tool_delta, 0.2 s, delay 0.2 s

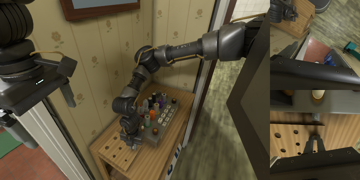R -47 641 385, 0 100 0, 95 0 -31, 14. L -202 218 205, 0 100 0, -28 0 -96, 110. Base. Camera 671, -3 58 82, 100 6 0

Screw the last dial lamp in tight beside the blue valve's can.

R500500488500500499497 L500500500 B500500500
